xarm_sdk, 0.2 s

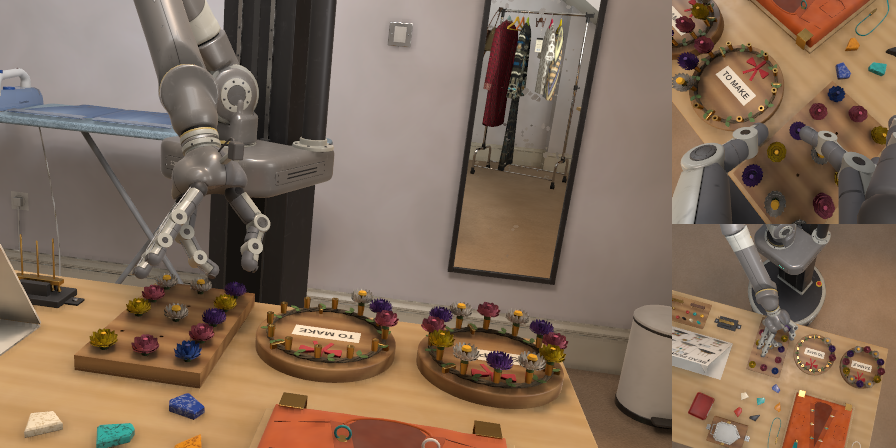R 429 327 115, 23 53 -82, 92 -39 1, 40, tips 0 -32 176, 30 124 157, 0 31 178, -30 123 159. Camera 1175 916 453, -84 -47 -28, -50 86 8
arm.set_servo_cartesian([429.3, 326.6, 114.7, 179.2, -35.1, 67.7])
arm.set_gripper_position(223)
arm.move_thumb(0.0, -32.5, 175.6)
arm.move_index(30.3, 124.3, 157.2)
arm.move_middle(0.0, 30.7, 177.8)
arm.move_ring(-30.3, 122.5, 159.0)

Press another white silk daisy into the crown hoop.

arm.set_servo_cartesian([461.7, 293.9, 101.2, 179.0, -34.4, 69.3])
arm.move_thumb(0.0, -32.2, 175.5)
arm.move_index(30.3, 124.6, 156.9)
arm.move_middle(0.0, 30.9, 177.6)
arm.move_ring(-30.3, 125.1, 156.2)
